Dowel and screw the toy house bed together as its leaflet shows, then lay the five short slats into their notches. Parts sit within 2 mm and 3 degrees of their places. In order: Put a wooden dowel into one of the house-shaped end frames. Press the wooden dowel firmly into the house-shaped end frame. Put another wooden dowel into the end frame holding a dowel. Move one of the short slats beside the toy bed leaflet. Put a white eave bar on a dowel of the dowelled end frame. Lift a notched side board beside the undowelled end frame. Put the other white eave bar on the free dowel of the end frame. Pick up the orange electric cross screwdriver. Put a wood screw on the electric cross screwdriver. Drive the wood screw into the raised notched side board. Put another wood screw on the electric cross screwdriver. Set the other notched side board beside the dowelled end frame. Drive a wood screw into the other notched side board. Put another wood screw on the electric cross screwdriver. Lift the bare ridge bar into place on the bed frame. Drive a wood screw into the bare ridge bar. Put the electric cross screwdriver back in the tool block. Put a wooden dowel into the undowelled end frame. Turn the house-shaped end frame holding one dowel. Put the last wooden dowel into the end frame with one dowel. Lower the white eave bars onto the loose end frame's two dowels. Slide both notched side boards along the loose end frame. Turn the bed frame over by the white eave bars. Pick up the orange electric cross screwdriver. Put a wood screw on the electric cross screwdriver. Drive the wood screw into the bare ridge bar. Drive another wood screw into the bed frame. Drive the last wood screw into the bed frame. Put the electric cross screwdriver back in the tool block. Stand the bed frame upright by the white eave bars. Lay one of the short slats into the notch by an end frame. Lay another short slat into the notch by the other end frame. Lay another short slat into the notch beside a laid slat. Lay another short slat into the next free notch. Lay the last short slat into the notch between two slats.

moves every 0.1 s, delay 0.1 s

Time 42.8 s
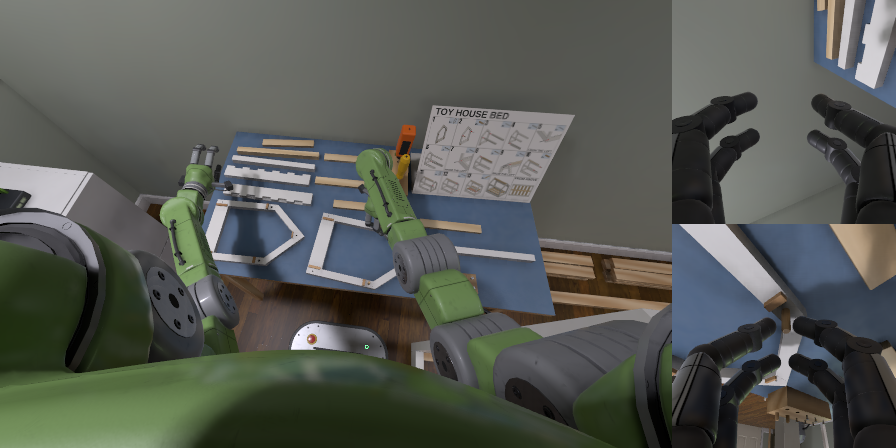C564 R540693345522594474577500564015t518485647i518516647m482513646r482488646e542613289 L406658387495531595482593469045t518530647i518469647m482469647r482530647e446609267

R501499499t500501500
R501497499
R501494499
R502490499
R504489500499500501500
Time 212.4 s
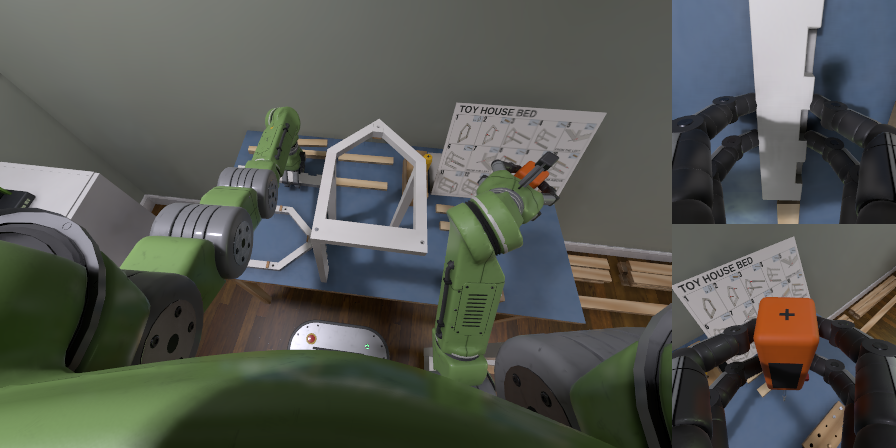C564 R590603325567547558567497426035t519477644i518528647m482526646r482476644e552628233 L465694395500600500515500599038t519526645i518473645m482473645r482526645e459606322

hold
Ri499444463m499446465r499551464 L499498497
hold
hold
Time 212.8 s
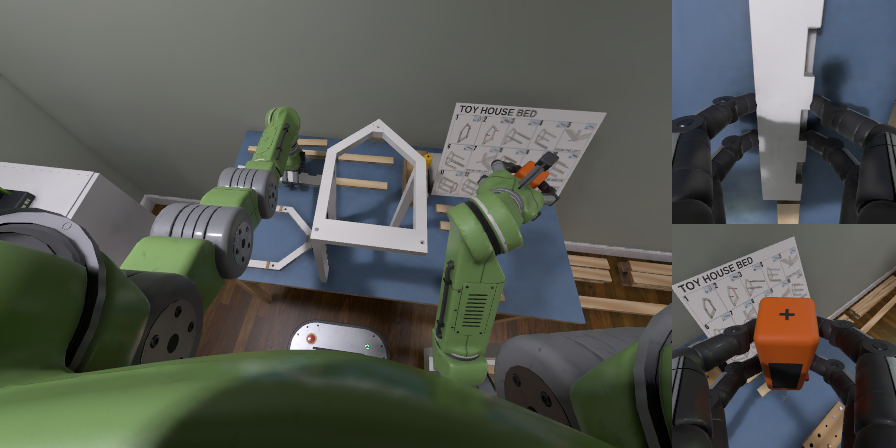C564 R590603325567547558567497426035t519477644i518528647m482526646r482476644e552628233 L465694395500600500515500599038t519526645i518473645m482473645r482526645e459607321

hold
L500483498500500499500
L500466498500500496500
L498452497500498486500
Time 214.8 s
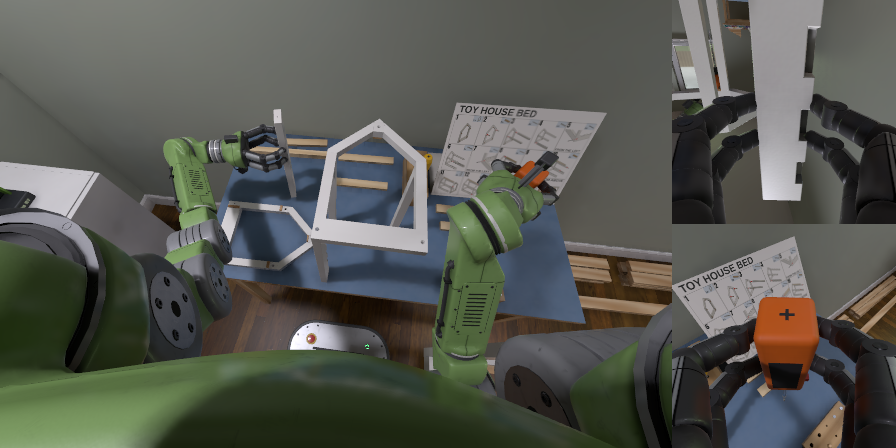C564 R590603325567547558567497426035t519477644i518528647m482526646r482476644e552628233 L465636377599501512488500599037t519526645i518473645m482473645r482526645e434622300

Ri498444463m498446465r499551464
Ri498444463m498446465r499551464 L501499498
Ri498444463m498446465r499551464
Ri498444463m498446465r499551464
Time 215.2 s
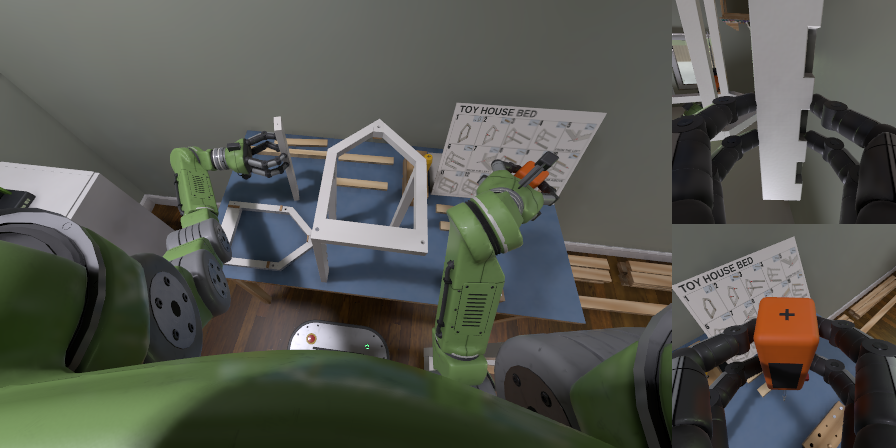C564 R590603325567547558567497426035t519477644i518528647m482526646r482476644e552628233 L465640377599499512488500599037t519526645i518473645m482473645r482526645e433622300

Ri498444463m498446465r499551464
Ri498444463m498446465r498551464 L500500500
Ri498444464m498446465r498551464
Ri498444464m498446465r498551464 L501499499
Ri498444463m498446465r498551464
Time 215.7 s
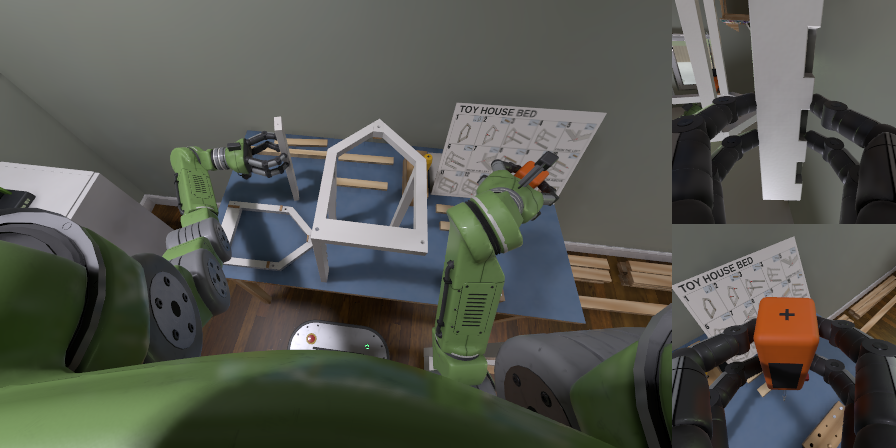C564 R590603325567547558567497426035t519477644i518528647m482526646r482476644e552628233 L465640377599500512488500599037t519526645i518473645m482473645r482526645e433622301

Ri498444463m498446465r498551464
Ri498444463m498446465r498551464
Ri498444463m498446465r498551464 L500501499
Ri498444463m498446465r498551463 L500504499
Ri498444463m498446465r498551463 L501506499
Ri498444463m498446465r498551464 L501506499
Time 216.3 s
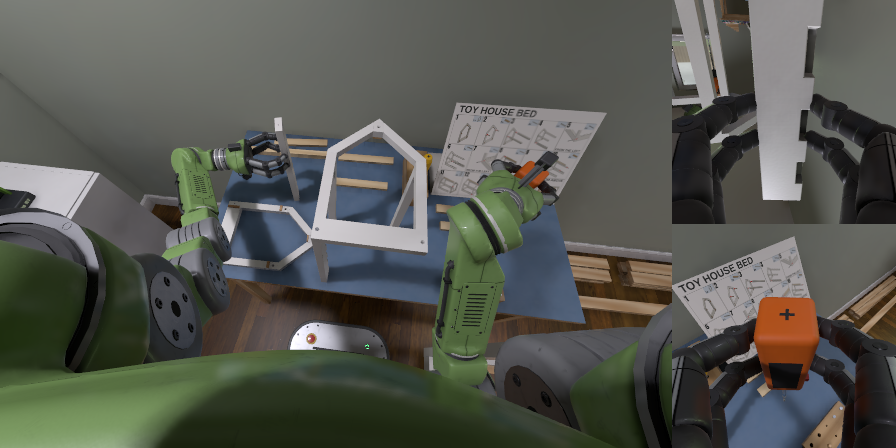C564 R590603325567547558567497426035t519477644i518528647m482526646r482476644e552628233 L465641377599500512488500599037t519526645i518473645m482473645r482526645e433622301

Ri498444463m498446465r498551464 L501503499
Ri498444463m498446465r498551464 L500500499500500501500
Ri498444463m498446465r498551464
Ri498444463m498446465r498551464
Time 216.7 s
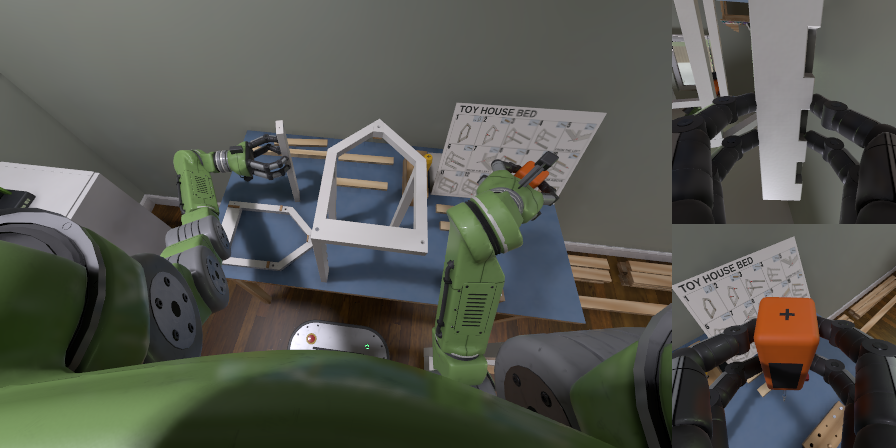C564 R590603325567547558567497426035t519477644i518528647m482526646r482476644e552628233 L465643377599500512488500599037t519526645i518473645m482473645r482526645e433621302

Ri498444463m498446465r498551464
Ri498444463m498446465r498551464 Lt500479492i500532487m500532487r500469487
Ri498444463m498446465r498551464 Lt500499500i500501500m500501500r500499500
Ri498444463m498446465r498551463 Lt500501500i500499500m500499500r500501500
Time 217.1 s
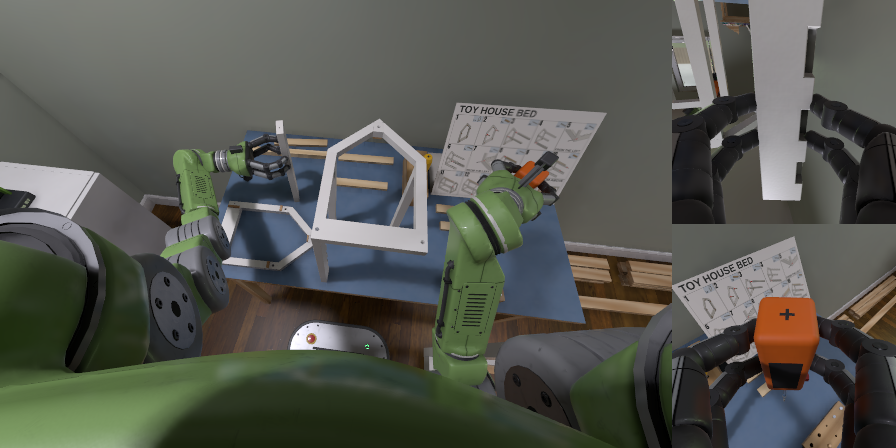C564 R590603325567547558567497426035t519477644i518528647m482526646r482476644e552628233 L465643377599500512488500599039t519527645i518472645m482472646r482527646e433622302

Ri498444463m498446465r498551463 Lt500501500i500499500m500499500r500501500
Ri498444463m498446465r498551463 Lt500501500i500499500m500499500r500501500
Ri498444463m498446465r498551464 Lt500502500i500499500m500499500r500501500
Ri498444463m498446465r498551464 Lt500509500i500493500m500492500r500509500
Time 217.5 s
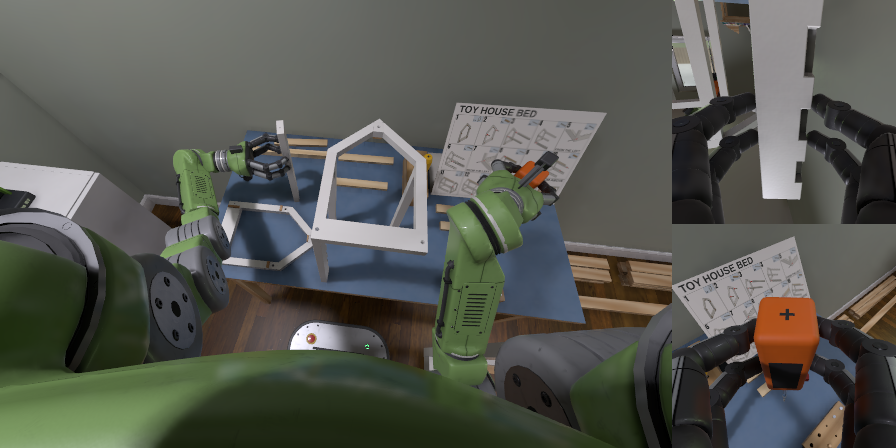C564 R590603325567547558567497426035t519477644i518528647m482526646r482476644e552628233 L465643377599500512488500599044t519529646i518469646m482469646r482529646e433621302

Ri498444463m498446465r498551463 Lt500509501i500491501m500492501r500510501
Ri498444463m498446465r498551463 Li500493501r500507501
Ri498444463m498446465r498551463 Lt500502501i500497501
Ri498444463m498446465r498551463
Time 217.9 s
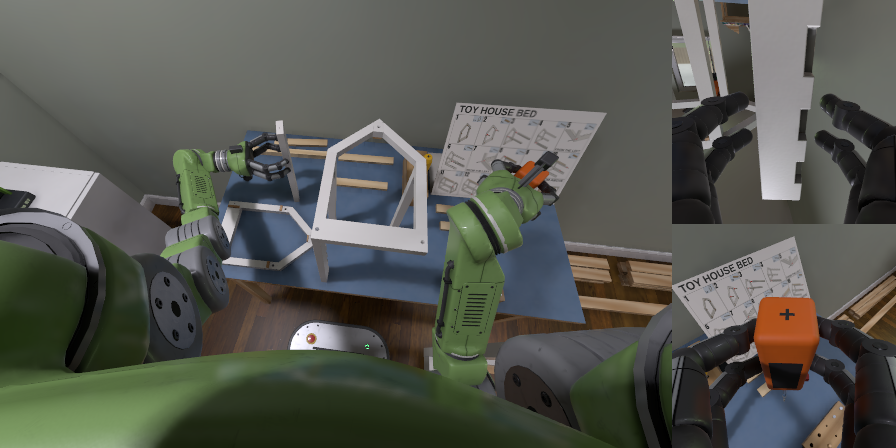C564 R590603325567547558567497426035t519477644i518528647m482526646r482476644e552628233 L465643377599500512488500599060t519538647i518462647m482462647r482538647e433621302

Ri498444463m498446465r498551463
Rt501536480i498444463m498446465r498551463
Ri498444463m498446465r498551463
Rt500536480i498444463m498446465r498551463
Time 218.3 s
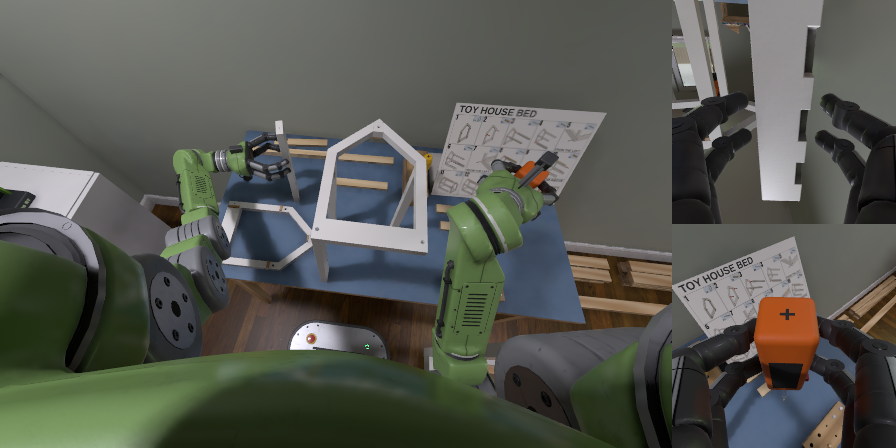C564 R590603325567547558567497426035t519477644i518528647m482526646r482476644e552628233 L465643377599500512488500599060t519538647i518462647m482462647r482538647e433621302

Ri498444463m498446465r498551463 L493500498t500494500i500506500m500506500r500494500
Ri498444463m498446465r498551463 L478500496t500489500i500511500m500511500r500489500
Ri498444463m498446465r498551463 L467493494500497501500t500495499i500508499m500508499r500492499
Ri498444463m498446465r498551463 L464482493498492502500t500480494i500528491m500529491r500472491
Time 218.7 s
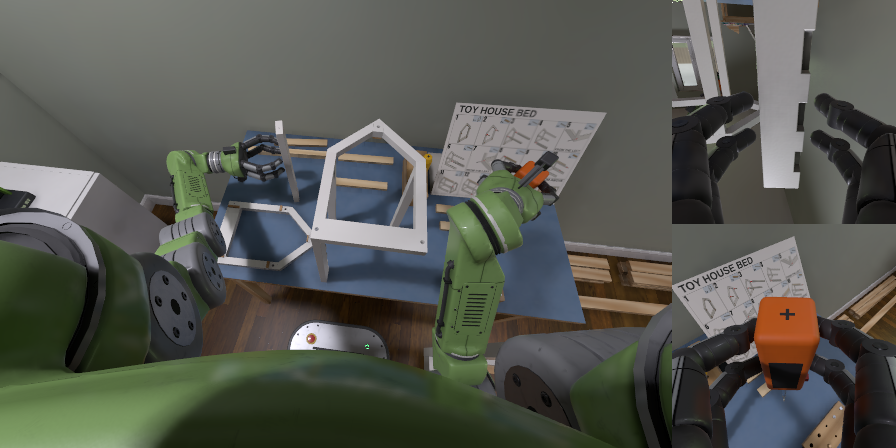C564 R590603325567547558567497426035t519477644i518528647m482526646r482476644e552628233 L457642376599501514486500599044t519530647i518470647m482470647r482530647e429620301

Ri498444463m498446465r498551463 L473468492496488503500t500497500i500503500m500503500r500497500
Ri498444463m498446465r498551463 L487451492495485503500t500492499i500512498m500512498r500489498
Ri498444463m498446465r498551463 L498440491495484503500t500506503i500491504m500491504r500509504
Ri498444463m498446465r498551463 L504437491496485503500m500494502r500506502
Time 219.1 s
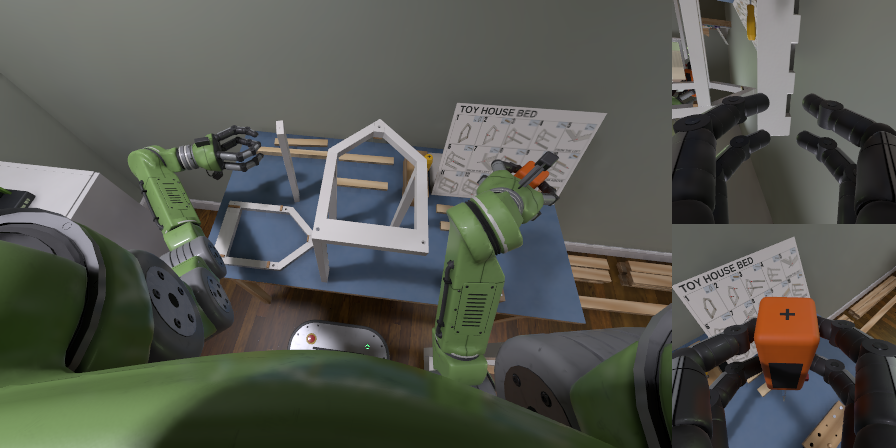C564 R590603325567546558567497426035t519477644i518528647m482526646r482476644e552628233 L449624374593508535465506593025t519522645i518481645m482481645r482519645e433626288

Ri498444463m498446465r498551463 L507438490496484503500
Ri498444463m498446465r498551463 L508439489495483503500
Ri498444463m498446465r498551463 L512440487494481504500
Ri498444463m498446465r498551463 L517442484493478505500
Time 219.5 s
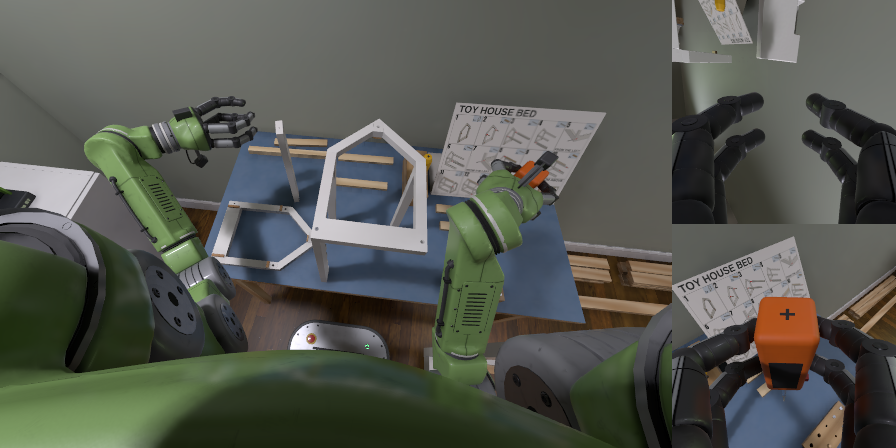C564 R590603325567547558567497426035t519477644i518528647m482526646r482476644e552628234 L452598371580518557441510580035t519526647i518474647m482474647r482526646e438627279

Ri498444463m498446465r498551463 L521453482493475505500
Ri498444463m498446465r498551463 L525469481492473506500
Ri498444463m498446465r498551463 L526491482492472506500
Ri498444463m498446465r498551463e500499500 L525515484492472506500e528511468
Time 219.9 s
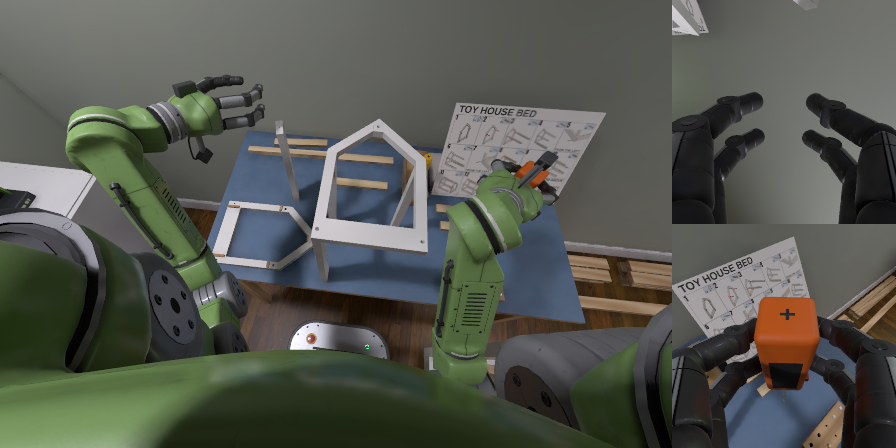C564 R590603325567547558567497426035t519477644i518528647m482526646r482476644e552628234 L461586364550533580414511549036t519526647i518474647m482474647r482526647e447627271

Ri498444463m498446465r498551463 L521535487492474506500
Ri498444463m498446465r498551463 L516549491492476506500
Ri498444463m498446465r498551463 L511556495493478505500
Ri498444463m498446465r498551463 L507559498494481505500
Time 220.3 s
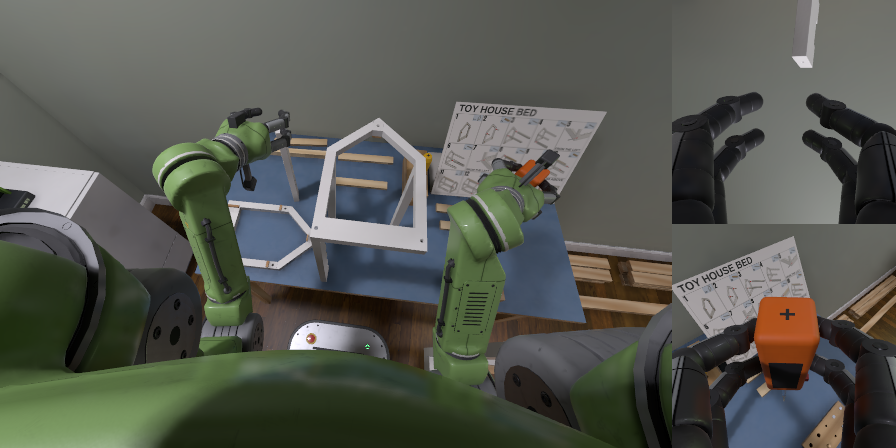C564 R590603326567547558567497426035t519477644i518528647m482526646r482476644e552627234 L468605361516545588401507514036t519526647i518474647m482474647r482526647e453632253

Ri498444463m498446465r498551463 L504556501495483505500
Ri498444463m498446465r498551463 L503551504495484505500
Ri498444463m498446465r498551463 L501540510496487504500
Ri498444463m498446465r498551463 L498527516498492502500
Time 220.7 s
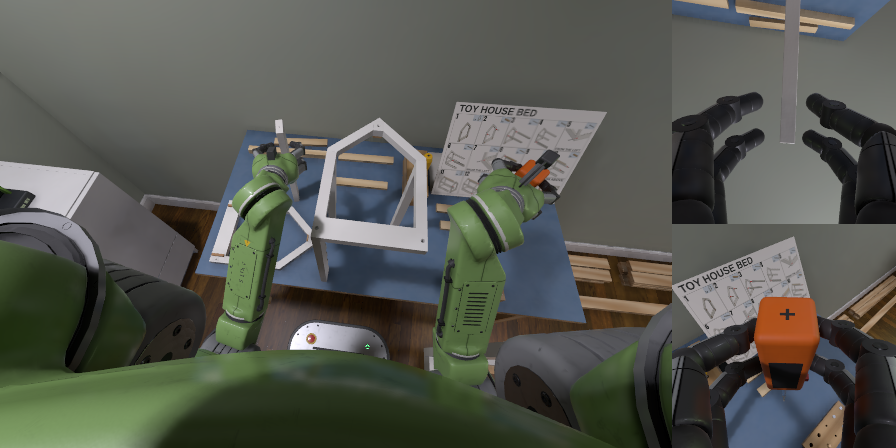C564 R590603326567547558567497426035t519477644i518528647m482526646r482476644e552627234 L469627363492552585400501491036t519526647i518474647m482474647r482526647e451635248

Ri498444463m498446465r498551463 L497514515499496501500
Ri498444463m498446465r498551463 L498505507
Ri498444463m498446465r498551463 L499500500
Ri498444463m498446465r498551463
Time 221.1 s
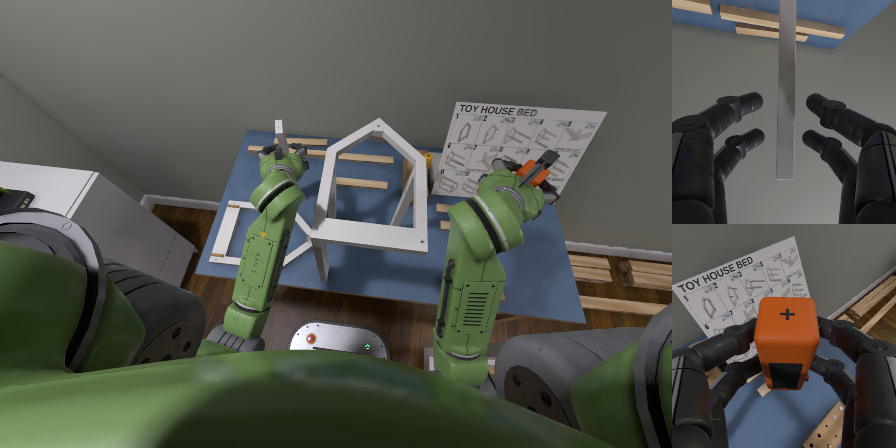C564 R590603325567547558567497426035t519477644i518528647m482526646r482476644e552627233 L469631367489553584401500487036t519526647i518474647m482474647r482526647e452635251

Ri498444463m498446465r498551463
Ri498444463m498446465r498551463
Ri498444463m498446465r498551463 L499500501
Ri498444463m498446465r498551463 L498504507500499500500
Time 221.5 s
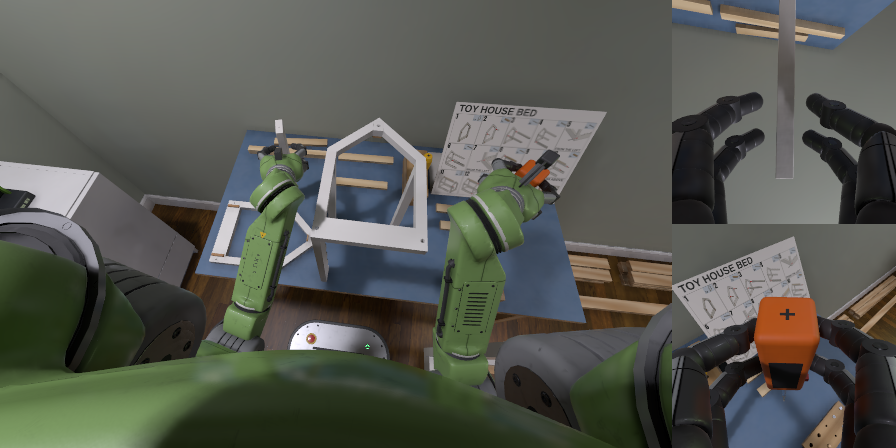C564 R590603326567547558567497426035t519477644i518528647m482526646r482476644e552627234 L469630367489553584401500487036t519526647i518474647m482474647r482526647e452635251

Ri498444463m498446465r498551463 L497508513
Ri498444463m498446465r498551463 L497509515
Ri498444463m498446465r498551463 L497509514
Ri498444463m498446465r498551463 L497508512
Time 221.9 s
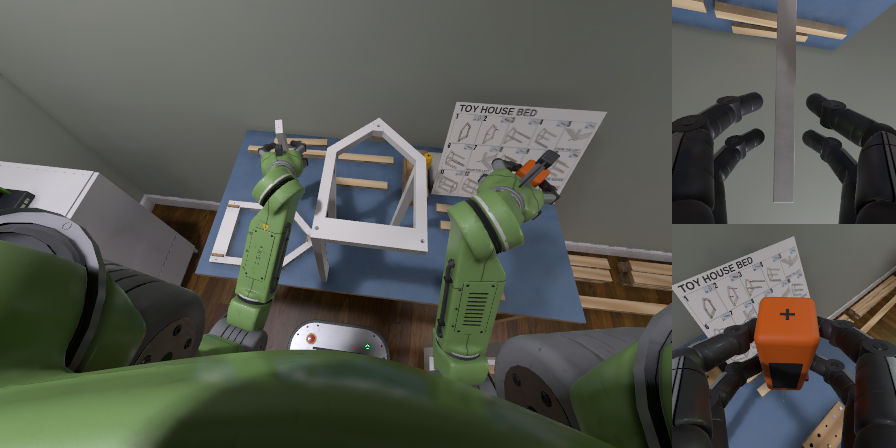C564 R590603325567547558567497426035t519477644i518528647m482526646r482476644e552627234 L467634373488553584401499486036t519526647i518474647m482474647r482526647e453636254

Ri498444463m498446465r498551463 L498506509
Ri498444463m498446465r498551463 L499502504
Ri498444463m498446465r498551463
Ri498444463m498446465r498551463
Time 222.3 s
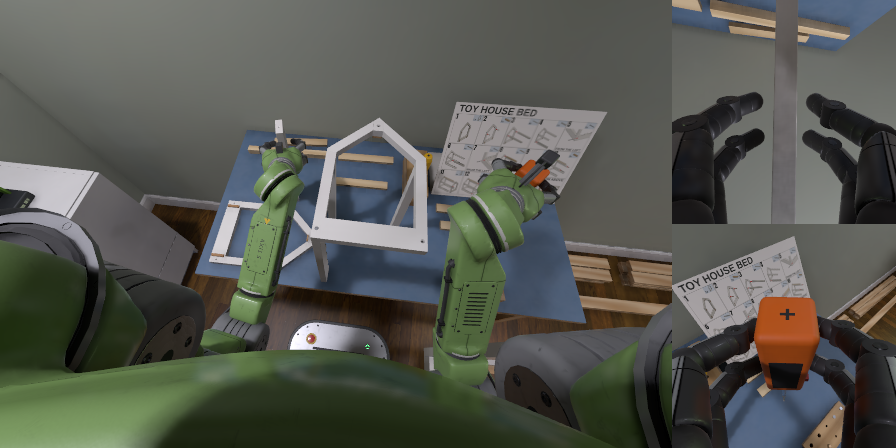C564 R590603325567547558567497426035t519477644i518528647m482526646r482476644e552627234 L467636376488553584401500486036t519526647i518474647m482474647r482526647e454636257

Ri498444463m498446465r498551463 Lt500495500i500505500m500505500r500495500
Ri498444463m498446465r498551463
Ri498444463m498446465r498551463 Lt500495500i500505500m500505500r500495500
Ri498444463m498446465r498551463 Lt500495500i500505500m500506500r500495500
Ri498444463m498446465r498551463 Lt500495500i500505500m500505500r500495500
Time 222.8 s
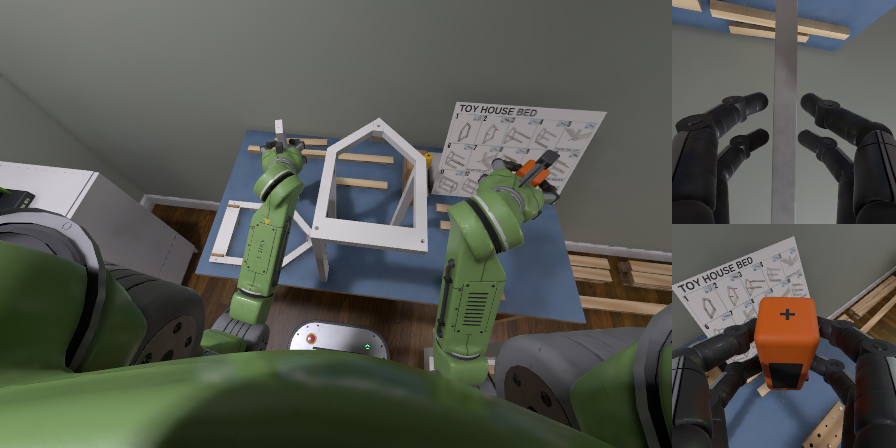C564 R590603325567547558567497426035t519477644i518528647m482526646r482476644e552627234 L467636376488553584401500486025t519520647i518480647m482480647r482520647e454636256

Ri498444463m498446465r498551463 Lt500495500i500505500m500506500r500495500
Ri498444463m498446465r498551463 Lt500495500i500505500m500506500r500495500
Ri498444463m498446465r498551463 Lt500495500i500505500m500506500r500495500
Ri498444463m498446465r498551463 Lt500499500i500501500m500502500r500499500
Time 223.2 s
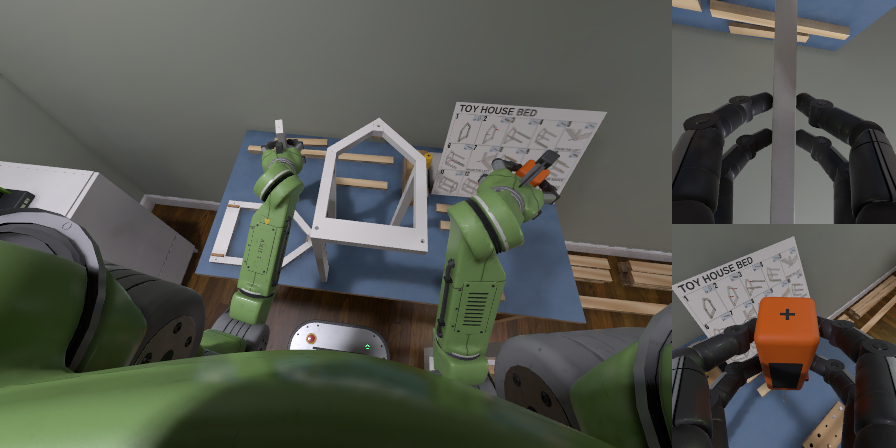C564 R590603325567547558567497426035t519477644i518528647m482526646r482476644e552627234 L467636376488553584401500486016t519516647i518484647m482484647r482516647e454636256

Ri498444463m498446465r498551463 Lt500484492i500524488m500524488r500477489
Ri498444463m498446465r498551463 Lt499469481i500543471m500543470r500458472
Ri498444463m498446465r498551463 Lt499460471i500552454m500552453r500448455
Ri498444463m498446465r498551463 Li500551456m500551455r500449457
Ri498444463m498446465r498551463 Lt500462473r500450458
Ri498444463m498446465r498551463 Lt500463473
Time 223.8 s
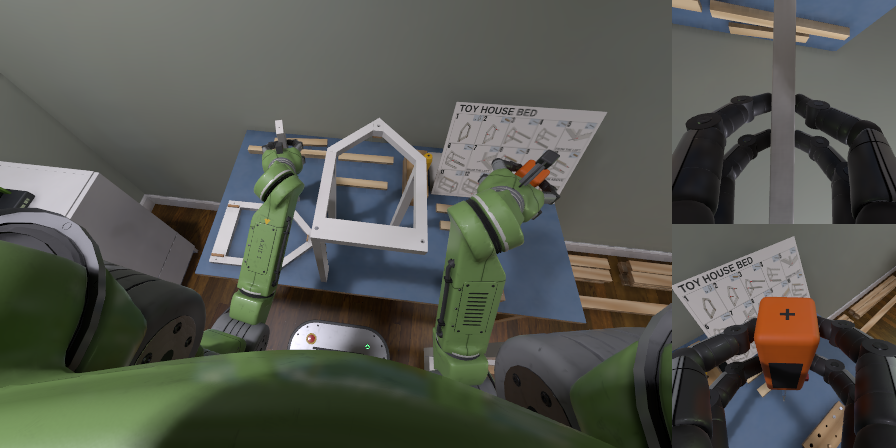C564 R590603325567547558567497426035t519477644i518528647m482526646r482476644e552627234 L467636376488553584401499486011t518512645i518486646m482486646r482513645e454636256

Ri498444463m498446465r498551462
Ri498444463m498446465r498551462
Ri498444463m498446465r498551463
Ri498444463m498446465r498551463
Ri498444463m498446465r498551463
Ri498444463m498446465r498551463
Ri498444463m498446465r498551463
Ri498444463m498446465r498551463
Ri498444463m498446465r498551463
R499496498i498444463m498446465r498551463 L499496498
R494485495500499500500i498444463m498446465r498551463 L499485498
R488471491i498444463m498446465r498551463 L499473499500500498500
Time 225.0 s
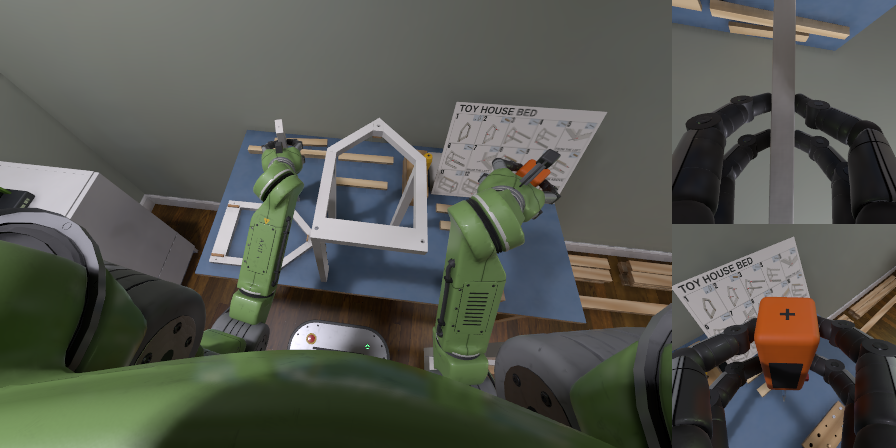C564 R589600325566547559567497426035t519477644i518528647m482526646r482476644e552626235 L467634376488553584401500486011t519512645i518486646m482486646r482513645e454636257

R482457489500498500500i498444463m498446465r498551463 L499469499503498489500
R478448491500496500500i498444463m498446465r498551462 L499471498506497479500
R476443496500495500500i498444463m498446465r498551462 L498475498508496474500
R475442502500495500500i498444463m498446465r498551463e483470551 L497477498508496473500
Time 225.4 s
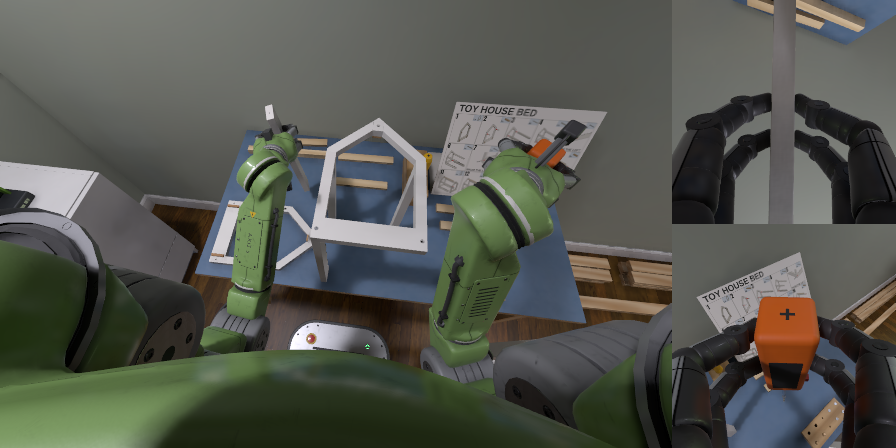C564 R582583322564547561570497429035t519478644i518528647m482526646r482476644e551622244 L467623376496550587404521484011t519512645i518486646m482486646r482513645e454634259

R475444510501495500500i498444463m498446465r498551463 L497478498508496473500e498501491
R475446518501494500500i498444463m498446465r498551463 L497478497509496473500e498504492
R476451526500493500500i498444463m498446465r498551463 L498478497509496472500
R478454534501493500500i498444463m498446465r498551463e483460541 L498476496508496472500e500500495
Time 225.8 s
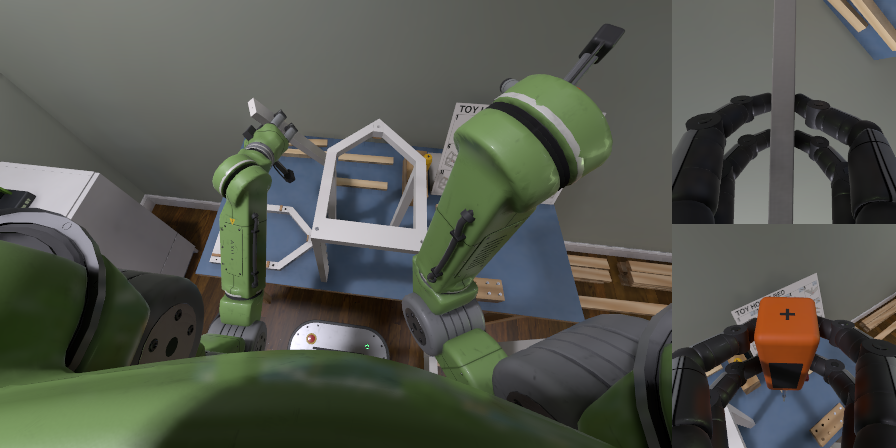C564 R571560328559547566576497435035t519478644i518528647m482526646r482476644e543607265 L466614375509537592422560483011t519512645i518486646m482486646r482513645e454635256

R480460540501494500500i498444463m498446465r498551462e486465541 L498475495508496473500e500501493
R482465546501494500500i498444463m498446465r498551462e490467537 L498473495509496473500e500501493
R483471551501494500500i498444463m498446465r498551463 L497470496509496473500e500500494
R485476553502494500500i498444463m498446465r498551463 L497468495508496473500
